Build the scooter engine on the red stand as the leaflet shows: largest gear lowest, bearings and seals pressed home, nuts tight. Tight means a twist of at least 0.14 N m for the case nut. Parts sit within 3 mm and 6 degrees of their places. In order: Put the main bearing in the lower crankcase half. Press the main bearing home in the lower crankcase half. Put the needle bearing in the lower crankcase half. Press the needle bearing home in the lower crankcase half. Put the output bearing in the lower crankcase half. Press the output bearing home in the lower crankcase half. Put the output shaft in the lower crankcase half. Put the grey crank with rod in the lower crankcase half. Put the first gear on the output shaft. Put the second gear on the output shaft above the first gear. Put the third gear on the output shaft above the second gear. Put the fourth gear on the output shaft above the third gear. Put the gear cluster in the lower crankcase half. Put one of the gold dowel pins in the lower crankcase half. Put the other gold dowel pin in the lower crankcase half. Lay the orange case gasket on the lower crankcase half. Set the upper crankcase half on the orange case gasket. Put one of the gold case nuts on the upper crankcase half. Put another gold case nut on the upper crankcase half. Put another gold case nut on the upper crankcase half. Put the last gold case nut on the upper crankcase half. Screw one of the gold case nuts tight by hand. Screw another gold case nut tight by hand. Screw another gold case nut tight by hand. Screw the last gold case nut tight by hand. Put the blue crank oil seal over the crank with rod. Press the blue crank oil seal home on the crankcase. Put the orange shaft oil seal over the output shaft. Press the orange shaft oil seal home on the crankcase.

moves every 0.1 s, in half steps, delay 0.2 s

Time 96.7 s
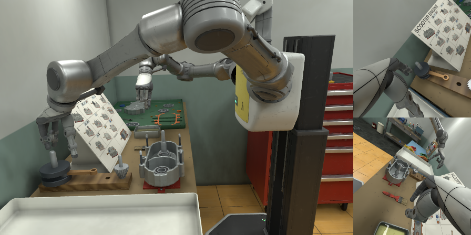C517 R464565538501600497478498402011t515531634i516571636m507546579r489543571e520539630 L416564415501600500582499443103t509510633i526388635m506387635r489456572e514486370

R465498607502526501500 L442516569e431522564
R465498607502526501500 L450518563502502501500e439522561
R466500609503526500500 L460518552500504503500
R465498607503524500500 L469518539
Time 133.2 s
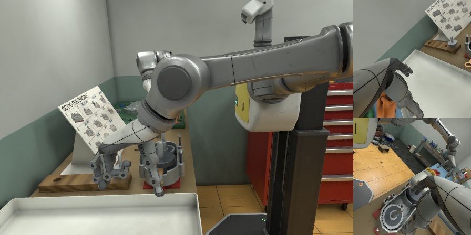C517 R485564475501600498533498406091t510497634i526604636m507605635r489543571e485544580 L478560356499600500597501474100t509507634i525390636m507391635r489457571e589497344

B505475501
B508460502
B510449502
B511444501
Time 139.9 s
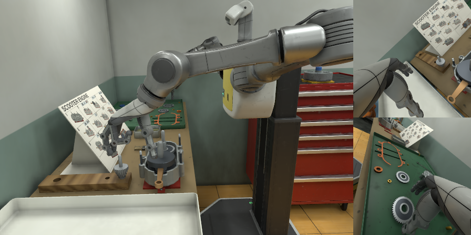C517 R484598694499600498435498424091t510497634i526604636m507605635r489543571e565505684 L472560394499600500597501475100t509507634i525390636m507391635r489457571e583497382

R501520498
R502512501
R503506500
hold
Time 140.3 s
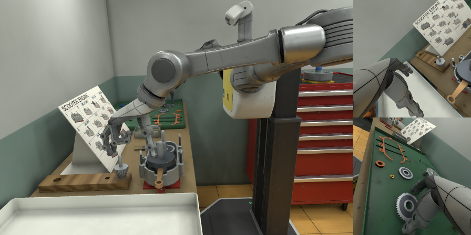C517 R484605694498600499435498424091t510497634i526604636m507605635r489543571e565510685 L472560394499600500597501475100t509507634i525390636m507391635r489457571e583497382

R501498498
hold
hold
R501502498
R501506498
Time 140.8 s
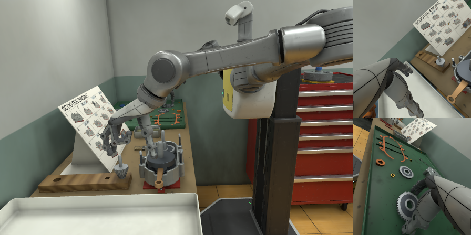C517 R484606694498600499435498424091t510497634i526604636m507605635r489543571e565510685 L472560394499600500597501475100t509507634i525390636m507391635r489457571e583497382

R503508500
R503510500t500503500i500499500m500498500
Rt501506500i500496499m500495500
Rt501507501i500496500m500494501
Rt501508501i500495500
Ri500494501
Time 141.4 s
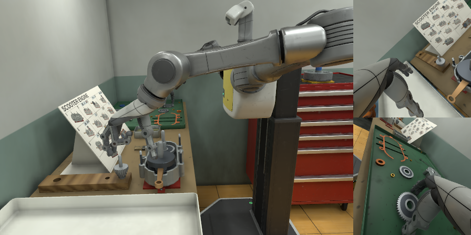C517 R484606694498600499435498424087t510497633i526599635m506603635r489543571e565511685 L472560393499600500597501475100t509507634i525390636m507391635r489457571e583497382

Ri500495500
Rt501507501i500496500m500495500
Ri500496500
Ri500495500m500495500
Rm500495500
R504508501m500495500
Ri499500500m500495500
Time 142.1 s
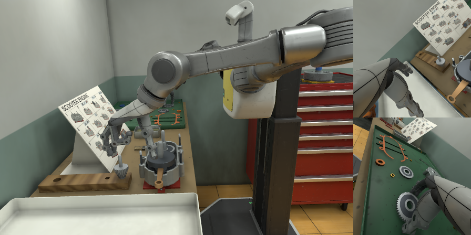C517 R484606694498600499435498424083t510498633i526595635m506599635r489543571e565511685 L472560393499600500597501475100t509507634i525390636m507391635r489457571e583497382

Rt500502500m500495500
R503510500m500495500
Rm500500501
Rt500510501i500496500m500497500r500500499
R503508503t501519501i499492500m500493500r500500497
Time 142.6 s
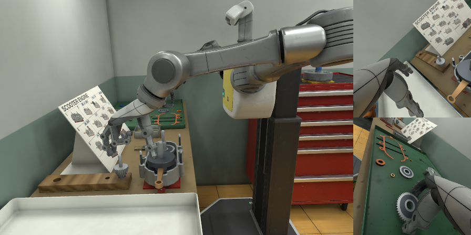C517 R484606694498600499435498424079t510499633i526594635m506594635r489543571e565511685 L472560393499600500597501475100t509507634i525390636m507391635r489457571e583497382

Rt501525500i499489500m500490499
R503510500t501523500r500500497
Rt501523499i499489499m500490498r500500497
Rt501523499r500500497
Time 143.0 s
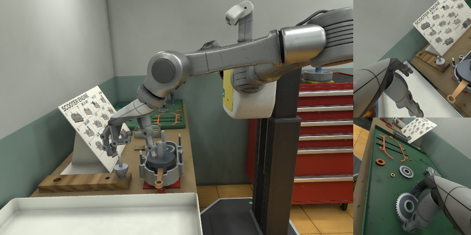C517 R484606694499600500435499424072t511503634i525591635m506591635r489543568e565511685 L472560393499600500597501475100t509507634i525390636m507391635r489457571e583497382

Rt501524499m500490499r500501497
Rt501524499r500501497
R501498498500500500500t501528498i499487499m500489498r500501497
R502488491t502533497i499486499m500487498r500501497
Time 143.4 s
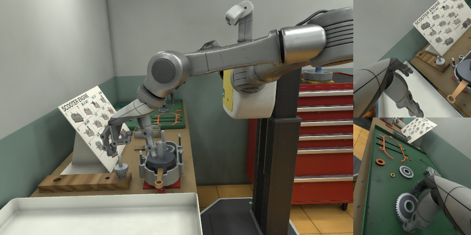C517 R484606694499600500435499424071t511503634i525590635m506590635r489544564e565511685 L472560393499600500597501475100t509507634i525390636m507391635r489457571e583497382

R503476479497496500500t502533497i499485499m500486498
R505462451499492502500t502532497i499484499r500501499
R505450425500490500500t501532497m500485497r500502499
R505444406500488500500t501532497
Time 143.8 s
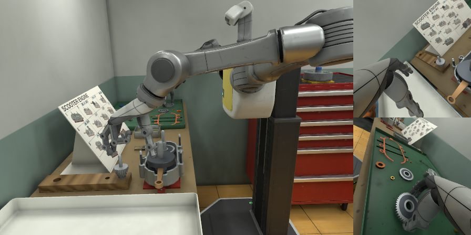C517 R484604691499600499436498423070t511504634i526591635m506590635r489545561e565508684 L472560394499600500597501475100t509507634i525390636m507391635r489457571e583497382

R503444399499488502500t501532497
R501444398499488502500t501532497
R501444398498486499500t501532497
R504444398498486499500t501532497
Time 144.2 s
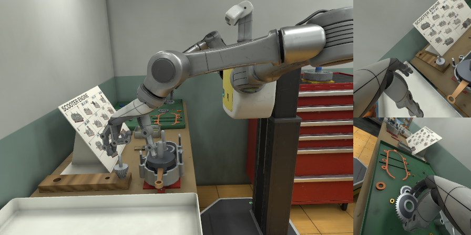C517 R485592669498600499444499417070t511504634i527591635m506590635r489547560e567493680 L472560394499600500597501475100t509507634i525390636m507391635r489457571e583497382

R504444398497486500500t501532497
R504444398497486500500t501532497
R501446398499486502500t501532497
R499448398499486502500t501532497
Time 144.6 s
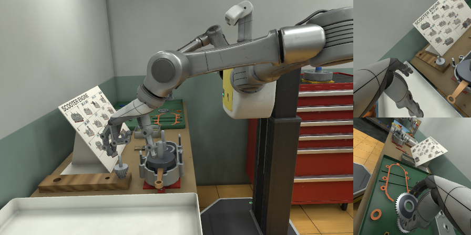C517 R485582650499600499451499413070t511504634i527591635m506590635r489547560e568487677 L472560394499600500597501475100t509507634i525390636m507391635r489457571e583497382

R494450397497486500500t501532497i497484498
R486458395498486499500t501532497
R478464394497486500500t501532497
R468472400497486500500t501532497
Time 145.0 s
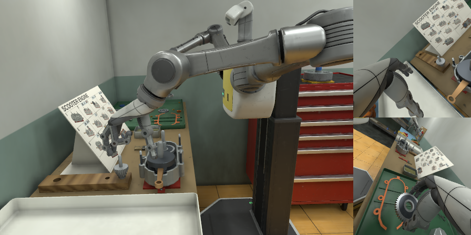C517 R484571626500600499462499408070t511504634i526591635m506590635r489547560e567490678 L472560393499600500597501475100t509507634i525390636m507391635r489457571e583497382

R458478402496488502500t501532497
R448486399499488502500t501532497
R445490396499486502500t501532497
R443492398499486502500t501532497
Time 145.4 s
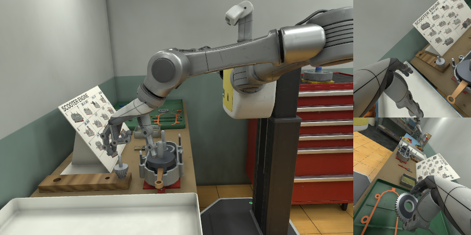C517 R475567605500600498471498404070t511504634i526591635m506590635r489547560e548526684 L472560394499600500597501475100t509507634i525390636m507391635r489457571e583497382

R442494402499486502500t501532497
R445496402499486502500t501532497
R448498402499486502500t501532497m501486497
R455496400499486502500t501532497
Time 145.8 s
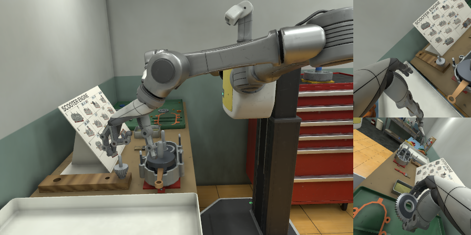C517 R462566584500600499481499402070t511504634i526591635m506590635r489547560e520540672 L472560393499600500597501475100t509507634i525390636m507391635r489457571e583497382

R463496396499486502500t501532497
R474496393497486500500t501532497
R483496392496486502500t501532497
R497496391497484503500t501532497
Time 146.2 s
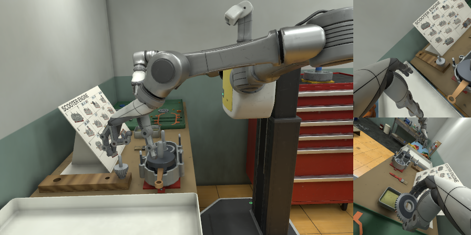C517 R454566561501600499492499400070t511504634i526591635m507590635r489547560e499544655 L472560393499600500597501475100t509507634i525390636m507391635r489457571e584497383

R508498390499484502500t501532497
R519498392497486500500t501532497
R532496396497486500500t501532497
R543496399497486500500t501532497
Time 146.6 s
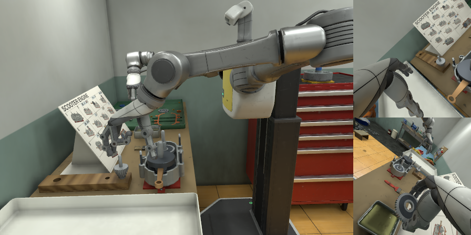C517 R453566540500600499502499400070t511504634i526591635m507590635r489547560e489545641 L472560393499600500597501475100t509507634i525390636m507391635r489457571e584497383

R553496403497486500500t501532497
R559498405497486500500t501532497
R563496406497486500500t501532497
R564496408497486500500t501532497
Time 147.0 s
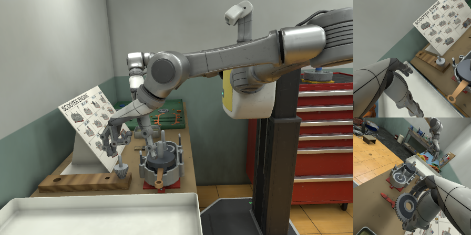C517 R463566519500600498512498401070t511504634i526591635m507590635r489547560e480546625 L472560393499600500597501475100t509507634i525390636m507391635r489457571e584497383

R566496409499486502500t501532497
R565496413499484502500t501532497
R559496416498484499500t501532497
R550500424498486499500t501532497
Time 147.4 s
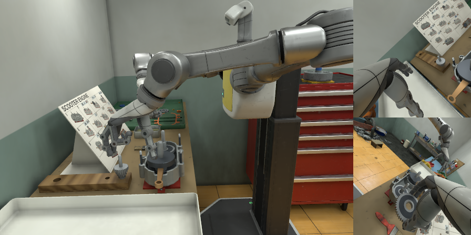C517 R477566496500600498524498403070t511504634i526591635m507590635r489547560e474546603 L472560393499600500597501475100t509507634i525390636m507391635r489457571e584497383

R542504430497490500500t501532497
R528506440497494500500t501532497
R519510450t501532497
R510510464500498500500t501532497
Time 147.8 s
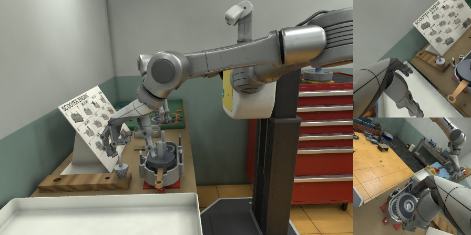C517 R485567482501600498531498405070t511504634i526591635m507590635r489547560e473545591 L472560393499600500597501475100t509507634i525390636m507391635r489457571e584497383

R505506476499498502500t501532497
R502502489t501532497
Rt501532497
Rt501532497
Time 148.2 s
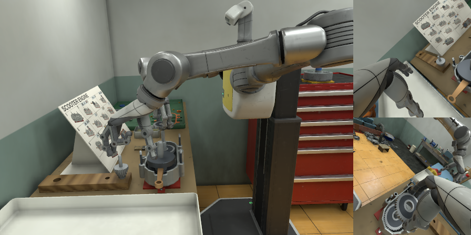C517 R487569475500600498533498406070t511504634i526591635m507590635r489547560e474546582 L472560393499600500597501475100t509507634i525390636m507391635r489457571e584497383

Rt501532497
Rt501532497
Rt501532497
Rt501532497
Rt501532497
Rt501532497
Rt501532497
Rt501532497
Rt501532497
Rt501532497
R503496503t501532497
Rt501532497
Rt501532497
Rt501532497
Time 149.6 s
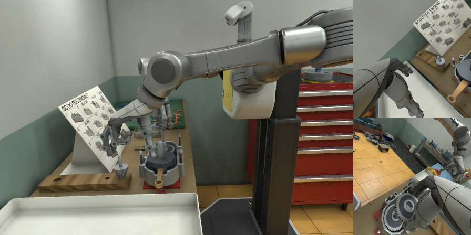C517 R487569475500600497533497406070t511504634i526591635m507590635r489547560e474546582 L472560393499600500597501475100t509507634i525390636m507391635r489457571e584497383

Rt501532497
R500500503501500498500t501532497
R497510503503500500500t501532497
R496522502503500500500t501532497
R499530502t501532497
R500534503t501532497
R503534503t501532497
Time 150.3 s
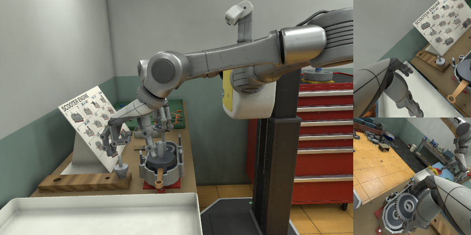C517 R486573475501600499533499405070t511504634i526591635m507590635r489547560e474548582 L472560393499600500597501475100t509507634i525390636m507391635r489457571e584497383

R503528503t501532497
R503522503t501532497
R503516503t501532497
R502510501t501532497
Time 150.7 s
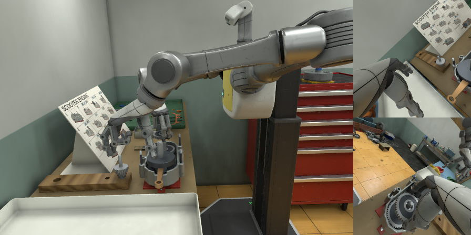C517 R486580475501600499533499405070t511504634i526591635m507590635r489547560e475552583 L472560393499600500597501475100t509507634i525390636m507391635r489457571e584497383

R502506501t501532497
Rt500532497
Rt500532497
Rt500532497
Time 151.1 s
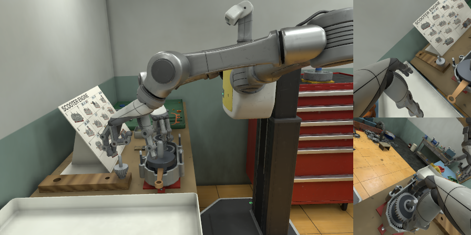C517 R486583475501600499533499405070t511504634i526591635m507590635r489547560e476554583 L472560393499600500597501475100t509507634i525390636m507391635r489457571e584497383

Rt500532497
R503498503t500532497
R502502501t500532497
R502506501t500532497
R503508503t500532497
R503508503t500532497
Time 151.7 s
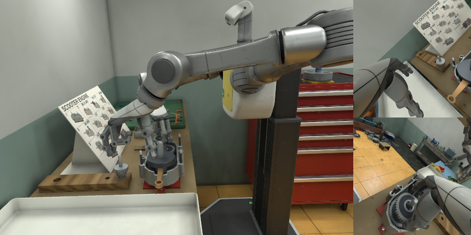C517 R486584475501600499533499405070t511504634i526591635m507590635r489547560e476554583 L472560393499600500597501475100t509507634i525390636m507391635r489457571e584497383

R502508501t500532497
R502508501t500532497
R503506503t500532497
R503506503t500532497
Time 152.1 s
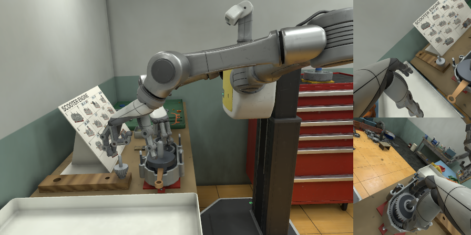C517 R486586475501600499533499406070t511504634i526591635m507590635r489547560e476556583 L472560393499600500597501475100t509507634i525390636m507391635r489457571e584497383

R502508501t500532497
R502508501t500532497
R502506501t500532497
R503504503t500532497
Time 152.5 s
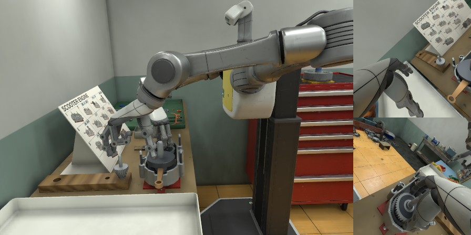C517 R486588475501600499533499405070t511504634i526591635m507590635r489547560e477557584 L472560393499600500597501475100t509507634i525390636m507391635r489457571e584497383

Rt500532497
Rt500532497
R502500501501500498500t500532497
Rt500532497
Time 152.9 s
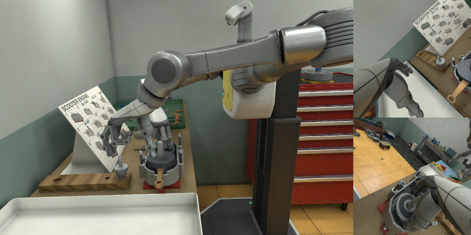C517 R486590475501600499533499406070t511504634i526591635m507590635r489547560e477558584 L472560393499600500597501475100t509507634i525390636m507391635r489457571e584497383

Rt500532497
R502496501t500532497
Rt500532497
Rt500532497
R503496503499500502500t500532497
R503498503t500520500i499490500m500491499
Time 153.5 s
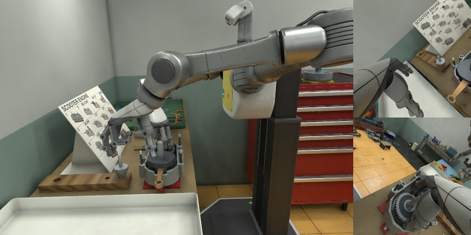C517 R486590475501600501533500406070t511504634i526590635m507590635r489547560e477557583 L472560393499600500597501475100t509507634i525390636m507391635r489457571e584497383

Rt500503500i500498500m500498500
Rt500499500i500501500m500501500
hold
Rt500499500i500502500m500502500
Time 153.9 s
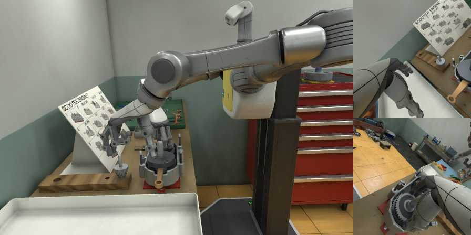C517 R486590475501600500533500406071t511503634i526591636m507590635r489547560e477557583 L472560393499600500597501475100t509507634i525390636m507391635r489457571e584497383

Rt500497500i500507500m500507500r500498504
Rt499495500i500509500m500510500r500497507
Rt500497500r500497507
Rt500501500r500499506
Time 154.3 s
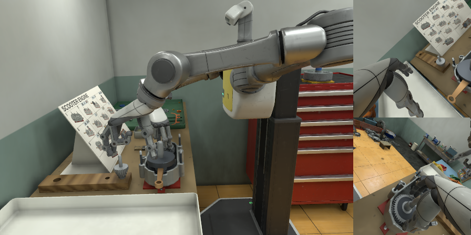C517 R486590475501600500533500406075t511502634i526594636m507593635r489546561e477557583 L472560393499600500597501475100t509507634i525390636m507391635r489457571e584497383

Rr500500504
R502490501
R502470501
R502446504498502499500r500500501
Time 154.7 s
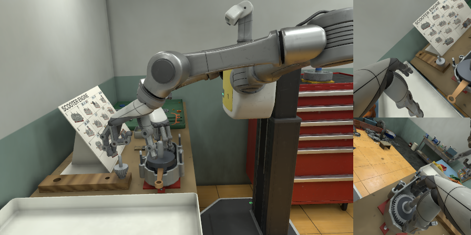C517 R486590475501600500533500406084t510501634i526600635m507601635r489544570e477557583 L472560393499600500597501475100t509507634i525390636m507391635r489457571e584497383

R500422506498506499500
R496414520500510500500
R485422551500510500500
R470444583500510500500
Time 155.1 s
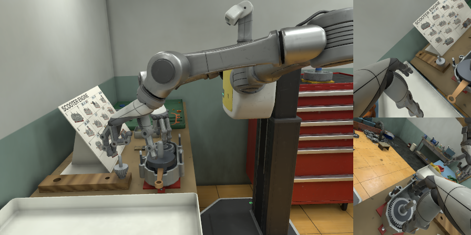C517 R486580475502600499531499405083t510501634i526600635m507601635r489544571e475552583 L472560393499600500597501475100t509507634i525390636m507391635r489457571e584497383

R462468602500514500500
R461486609500518500500
R461496609500516500500
R459500611501514498500
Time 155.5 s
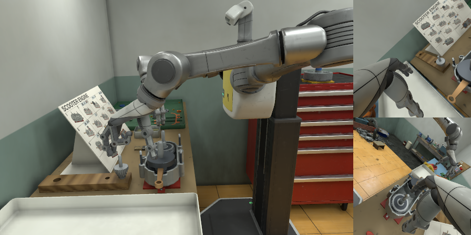C517 R479567492501600499521499402083t510501634i526600635m507601635r489544571e474547602 L472560393499600500597501475100t509507634i525390636m507391635r489457571e584497383

R459502611501512498500
R461500612503512500500
R462500613503512500500
R464500612500512500500
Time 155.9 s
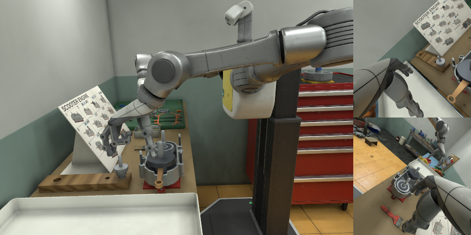C517 R471567515501600498511498401083t510501634i526600635m507601635r489544571e480547624 L472560393499600500597501475100t509507634i525390636m507391635r489457571e584497383

R468500613500512500500
R472500614501512498500
R477500615503512500500
R480500615502512501500
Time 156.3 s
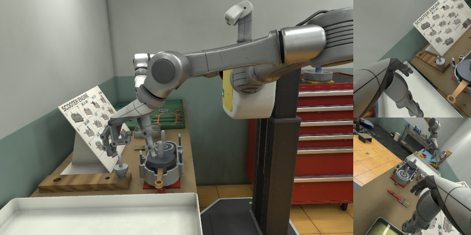C517 R463567538500600498502498400083t510501634i526600635m507601635r489544571e490547643 L472560393499600500597501475100t509507634i525390636m507391635r489457571e584497383

R484500616500512500500
R490500618501512498500
R495500618501512498500
R500498616502514501500
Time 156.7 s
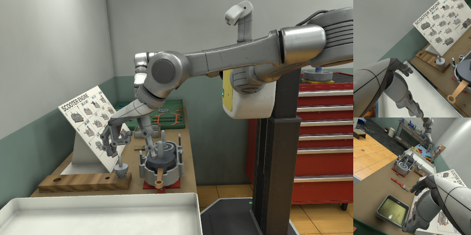C517 R459567562500600498493498400083t510501634i526600635m507601635r489544571e505544660 L472560393499600500597501475100t509507634i525390636m507391635r489457571e584497383

R505498616502514501500
R511500615501512498500
R514500615501512498500
R518500616501512498500
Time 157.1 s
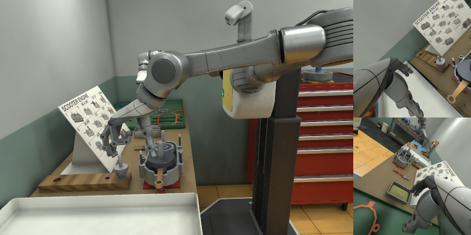C517 R459567586499600498484498401083t510501634i526600635m507601635r489544571e522539674 L472560393499600500597501475100t509507634i525390636m507391635r489457571e583497382

R525500615501512498500
R528500614501512498500
R529498613500512500500
R530498611500512500500
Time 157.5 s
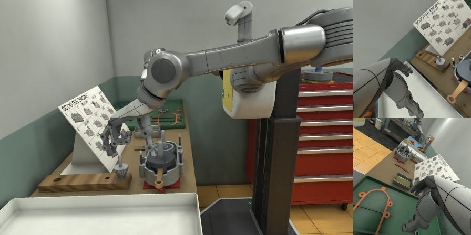C517 R463567608500600498476498403083t510501634i526600635m507601635r489544571e537533681 L472560394499600500597501475100t509507634i525390636m507391635r489457571e583497382

R530500611503512500500
R530502611503514500500e571416501
R533508611501518498500e561390487
R530522606501520498500
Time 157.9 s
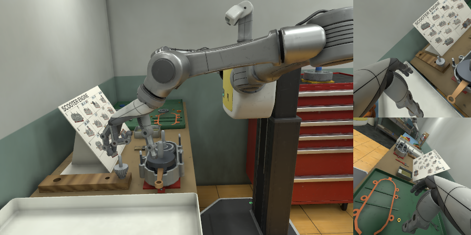C517 R469567634499600498466498406083t510501634i526600635m507601635r489544571e560515685 L472560394499600500597501475100t509507634i525390636m507391635r489457571e583497382

R528544593501518498500
R522564575500512500500
R516574551502508501500
R512576529503506500500
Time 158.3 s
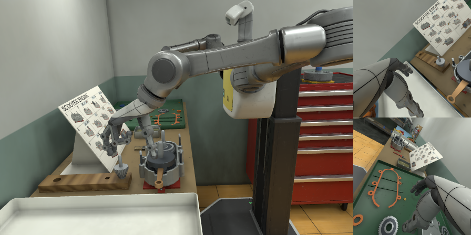C517 R475574655499600498454498411083t510501634i526600635m507601635r489544571e565497681 L472560393499600500597501475100t509507634i525390636m507391635r489457571e583497382

R508566512501506498500
R503550503500504500500
R503536500502504501500
R501524498
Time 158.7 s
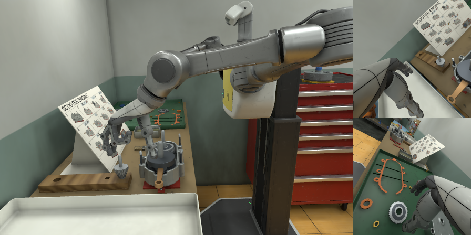C517 R476589661500600498450498413083t510501634i526600635m507601635r489544571e566507684 L472560394499600500597501475100t509507634i525390636m507391635r489457571e583497382

hold
hold
R503498500
hold
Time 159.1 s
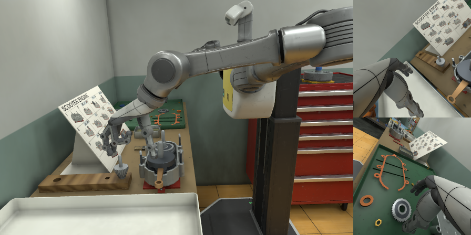C517 R476594660499600499449498414083t510501634i526600635m507601635r489544571e566510685 L472560394499600500597501475100t509507634i525390636m507391635r489457571e583497382

hold
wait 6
R503512497
R504526495
R504538495
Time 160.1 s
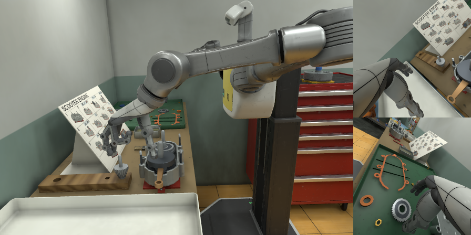C517 R476594660499600499449499414083t510501634i526600635m507601635r489544571e566510685 L472560394499600500597501475100t509507634i525390636m507391635r489457571e583497382

R504538498
R504534498499502502500
R503528500
R503522500500500500500
